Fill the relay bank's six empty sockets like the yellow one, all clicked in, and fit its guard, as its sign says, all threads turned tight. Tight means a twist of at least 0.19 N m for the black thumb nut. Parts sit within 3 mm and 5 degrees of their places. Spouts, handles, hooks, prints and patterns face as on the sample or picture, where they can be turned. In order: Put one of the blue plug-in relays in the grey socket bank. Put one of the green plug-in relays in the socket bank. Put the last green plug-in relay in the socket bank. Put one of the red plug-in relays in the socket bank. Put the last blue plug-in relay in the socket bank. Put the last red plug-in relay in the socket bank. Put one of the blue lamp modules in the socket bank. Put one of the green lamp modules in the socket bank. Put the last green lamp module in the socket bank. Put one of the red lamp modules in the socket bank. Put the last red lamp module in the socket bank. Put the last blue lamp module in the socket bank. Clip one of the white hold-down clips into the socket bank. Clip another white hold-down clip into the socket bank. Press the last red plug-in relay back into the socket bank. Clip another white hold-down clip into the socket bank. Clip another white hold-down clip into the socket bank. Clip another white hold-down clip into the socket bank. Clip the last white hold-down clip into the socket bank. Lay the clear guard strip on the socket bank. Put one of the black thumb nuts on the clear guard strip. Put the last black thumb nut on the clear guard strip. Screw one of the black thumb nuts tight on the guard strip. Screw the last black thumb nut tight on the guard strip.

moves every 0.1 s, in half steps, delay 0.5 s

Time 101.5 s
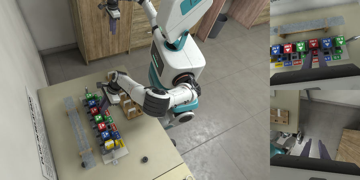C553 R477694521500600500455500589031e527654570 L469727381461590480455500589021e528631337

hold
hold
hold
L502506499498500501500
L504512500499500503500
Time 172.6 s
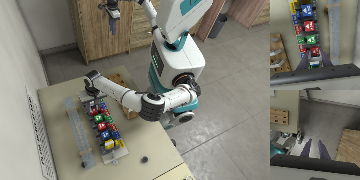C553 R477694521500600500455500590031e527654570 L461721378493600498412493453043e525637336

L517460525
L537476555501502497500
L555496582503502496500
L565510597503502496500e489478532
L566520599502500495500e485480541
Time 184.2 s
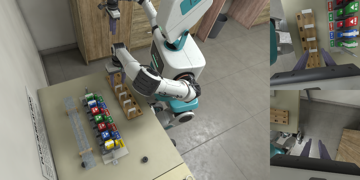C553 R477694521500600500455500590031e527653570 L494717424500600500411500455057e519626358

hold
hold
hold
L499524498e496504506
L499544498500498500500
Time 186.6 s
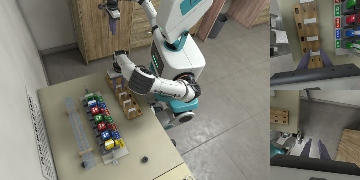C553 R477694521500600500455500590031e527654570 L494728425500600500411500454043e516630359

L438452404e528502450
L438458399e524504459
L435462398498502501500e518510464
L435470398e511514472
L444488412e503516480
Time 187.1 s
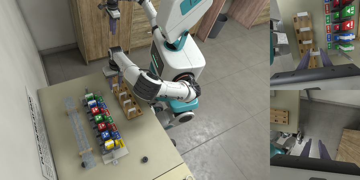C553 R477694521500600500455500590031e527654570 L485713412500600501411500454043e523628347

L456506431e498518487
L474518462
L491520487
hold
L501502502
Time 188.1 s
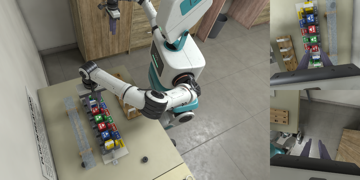C553 R477694521500600500455500590031e527654570 L464706377500600500411500455043e527634336

L500514500
L500514500
L500520500
L500526500
L500530500
L500530500
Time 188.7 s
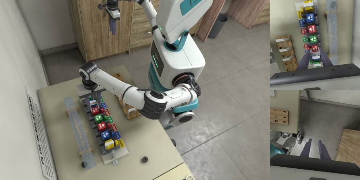C553 R477694521500600500455500590031e527654570 L464708378500600500411500455043e526634336

L500530500
L500530500
L500526500
L500522500
L500520500
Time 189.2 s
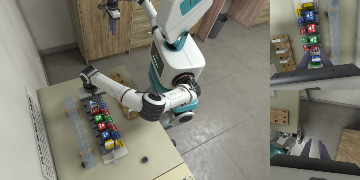C553 R477694521500600500455500589031e527654570 L464715378500600500411500455043e525637336

L500518500
L500516500
L500518500
L500526500500498500500e496502502
L500532500
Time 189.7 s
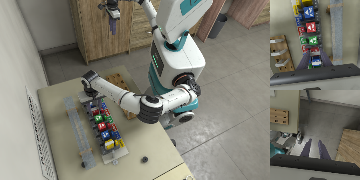C553 R477694521500600500455500590031e527654570 L464722378500600500411500455043e524640335

L500534500
hold
hold
L500516500
L500500500500500500510
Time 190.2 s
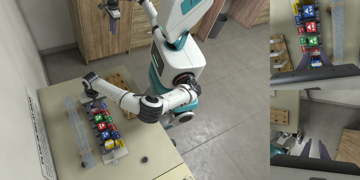C553 R478694521500600500455500589031e527653570 L464723378500600500411500454043e524640335

L500496500500500500509
hold
hold
hold
hold
hold
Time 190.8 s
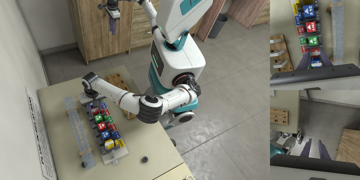C553 R477694521500600500455500590031e527654570 L464723378500600500411500454043e524640335

hold
L500476500
L502452504500500500506
L514444513
L530448528
L556464548
L577480568e519468506
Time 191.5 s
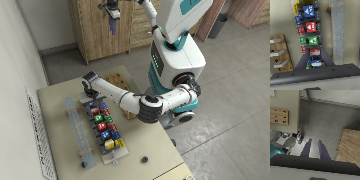C553 R477694521500600500455500590031e527654570 L464722378500600500411500454052e524639335

L586494577e515466512
L589504578e506472517
L589512578501502497500e499478521
L585520575e494480528
L569532561e488488529
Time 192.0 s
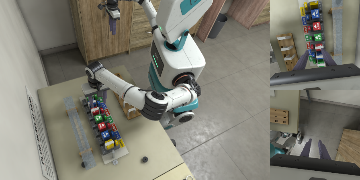C553 R477694520500600500455500590031e527654570 L473709386499600500411499454058e529631336

L549540544e483498524
L526536525e485506514
L509524509e491508505
Le497504499
L499502498
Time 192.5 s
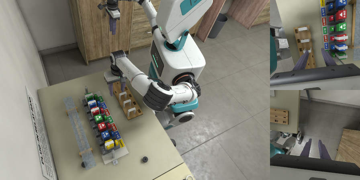C553 R477694521500600500455500590031e527654570 L496712407500600499411499455058e528625343

L497500499
hold
hold
hold
L500524500
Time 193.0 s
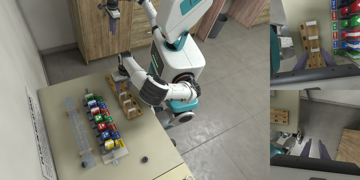C553 R477694521500600500455500590031e527654570 L501719411500600500411500455058e526626345

L500546500
L500546500
L500532500
L500518500
hold
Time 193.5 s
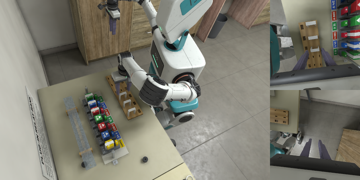C553 R477694521500600500455500589031e527654570 L501721411500600500411500455058e525626345

hold
L500498500500498500476
hold
hold
L500500500
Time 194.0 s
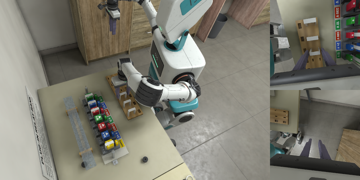C553 R477694521500600500455500590031e527654570 L501728411500600500411500455058e522630346

hold
hold
hold
hold
L500484500
L497466495
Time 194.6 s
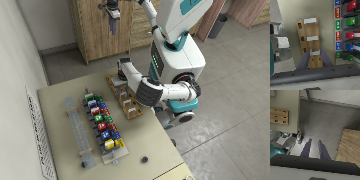C553 R477694521500600500455500590031e527654570 L501728411500600500411500454043e522629346

L483448475
L467440452
L451438431e539496453
L440444414500502500500e537502454
L434450406e531508460
L433458404
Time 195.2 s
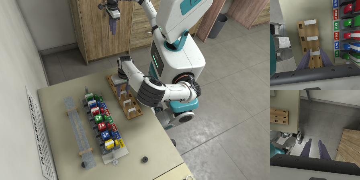C553 R477694521500600500455500590031e527654570 L499721409500600500411500454043e525628343

L432464402
L433470404
L441488415
L453506434
L472518463
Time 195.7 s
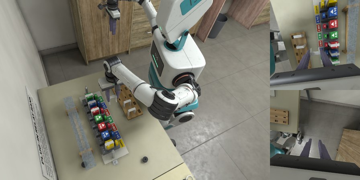C553 R477694521500600500455500590031e527654570 L482705383500600501411501455043e535629331

L489518488
L499512498
hold
hold
hold
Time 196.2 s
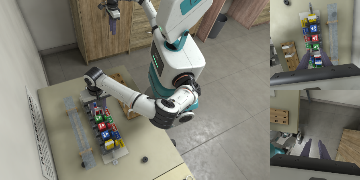C553 R477694520500600500455500590031e527654570 L470705366500600500411501455043e534634328

hold
L499504503500498500500
L497510504
L497514504
L499514503e499498503
L502520499
L500524500
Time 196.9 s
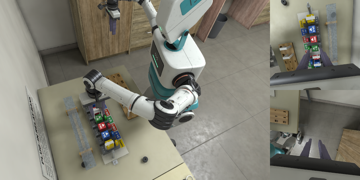C553 R477694521500600500455500590031e527654570 L470706366500600500411500454043e534635328

L500530500
L500532500
L500530500
L500528500
L500526500
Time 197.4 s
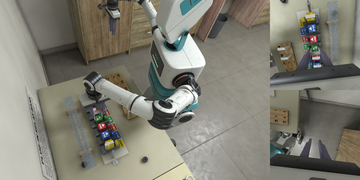C553 R477694521500600500455500590031e527654570 L469711366500600500411500454043e533636328

L500524500
L500520500
L500518500
L500516500
L500518500
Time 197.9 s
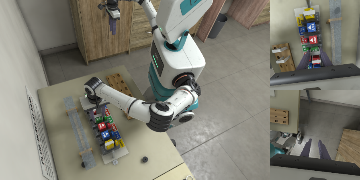C553 R477694521500600500455500590031e527654570 L469720366500600500411500454043e532639327

L500526500
L500532500
L500534500
hold
hold
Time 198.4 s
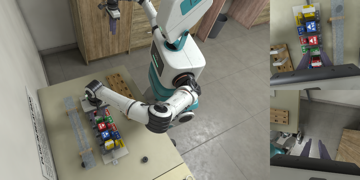C553 R478694521500600500455500589031e527654570 L469723366500600500411500454043e531641327

L500516500
L500500500500500500510
L500498500500500500509
hold
hold
hold
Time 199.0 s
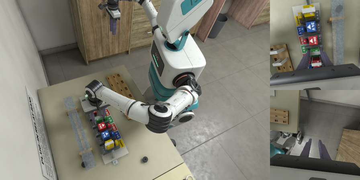C553 R478694521500600500455500590031e527654570 L469723366500600500411500454043e531641327

L500498500
hold
hold
hold
L500476500e505484504
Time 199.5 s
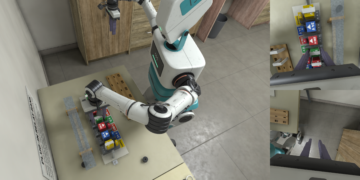C553 R477694521500600500455500590031e527654570 L469723366500600500411500454052e532641327

L502452504500500500506
L514442513
L532448524
L558464543
L579482563
L589494574e521472503
L592504575e515472508
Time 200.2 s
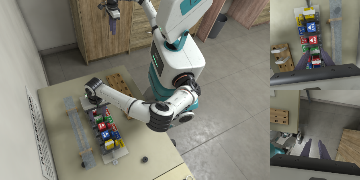C553 R477694521500600500455500590031e527654570 L470716367500600500411500454052e533637327

L594514574e505478511
L589522569501502497500e497482515
L571532556e489488519
L550542542
L527536522
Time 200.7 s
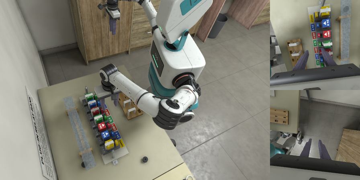C553 R477694521500600500455500590031e527654570 L489709382499600499411499454058e539630328

L508522507502500499500
L501510502
hold
hold
hold
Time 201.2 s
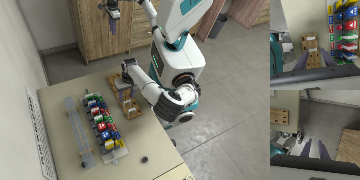C553 R477694521500600500455500590031e527654570 L508717397500600499411500455058e536627332

L500524500
L500546500500498500500
L500546500
L500532500
L500516500
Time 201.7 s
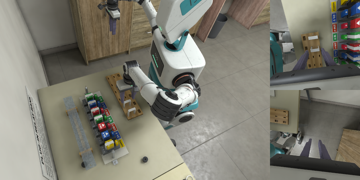C553 R477694521500600500455500589031e527654570 L508719397500600500411500455058e536627332

hold
hold
L500500500500500500475
hold
hold
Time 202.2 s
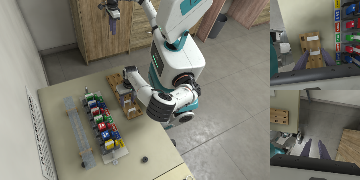C553 R477694521500600500455500590031e527654570 L508728397500600500411500454058e532631333

hold
hold
hold
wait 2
L500484500
L496466497e517484494
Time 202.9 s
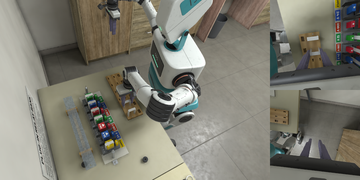C553 R477694521500600500455500590031e527654570 L508728397500600500411500454043e532631333

L482448478e531486482
R500500500 L466438455e539494471
L449438431e542504463
L438444417e536510466
L432452411e527512473
L430456407e517512480
L427462405e507512487
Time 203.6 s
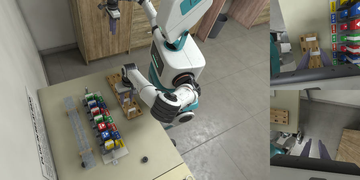C553 R477694521500600500455500590031e527654570 L504718392500600500411500454043e538629329

L428470407e499510494
L439490419498502501500e492512497
L452508437e488514499
L472518463
L489520488
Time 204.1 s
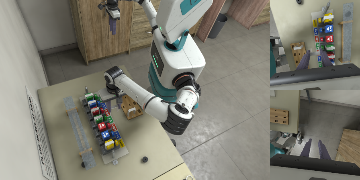C553 R477694521500600500455500590031e527654570 L486704368501600501411501454043e545633322

hold
hold
hold
hold
hold
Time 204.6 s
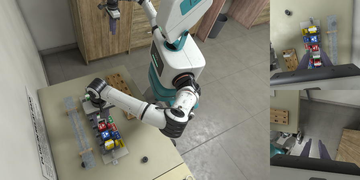C553 R477694520500600500455500590031e527654570 L475705354500600500411501455043e543636321

L499506503
L499510503
L499510503
L501508502
L500514500
L500524500
L500530500
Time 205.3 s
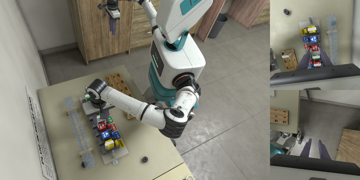C553 R477694521500600500455500590031e527654570 L475707355500600500411500455043e542636321

L500530500
L500530500
L500530500
L500526500499500503500
L500524500
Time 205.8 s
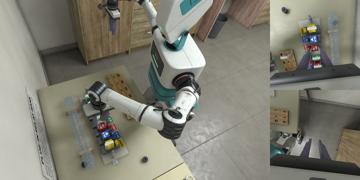C553 R477694521500600500455500589031e527654570 L475713355500600500411500455043e542638320

L500520500
L500516500
L500516500e496500502
L500518500e495500503
L500524500
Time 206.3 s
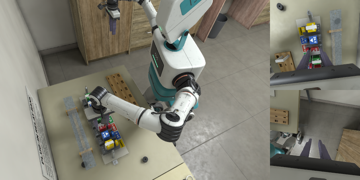C553 R477694521500600500455500590031e527654570 L475720355499600500411499455043e541641319

L500532500
L500534500
hold
L500532500502500499500
hold
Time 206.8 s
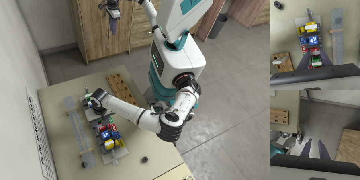C553 R478694521500600500455500589031e527653570 L475722355499600499411499455043e541641319

hold
L500514500
L500500500502500499510
L501496502502500499509
hold
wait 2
